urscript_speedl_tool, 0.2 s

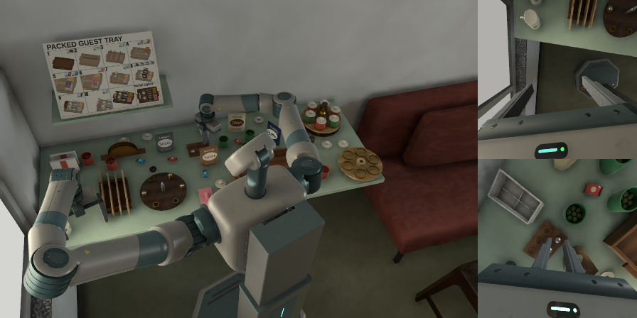R -95 1507 1418, 0 100 0, 74 0 -67, 30. L -482 1268 785, 0 100 0, 84 0 54, 128. Base. Camera 1558, 3 75 66, 100 -4 0

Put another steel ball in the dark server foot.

speedl(in_tool([0.000, 0.003, 0.062, 0.00, 0.00, 0.00]), a=5) # right
rq_move(194) # right
speedl(in_tool([0.000, 0.000, 0.000, 0.00, 0.00, 0.00]), a=5) # left
rq_move(0) # left
set_base([0.000, 0.000, 0.00])
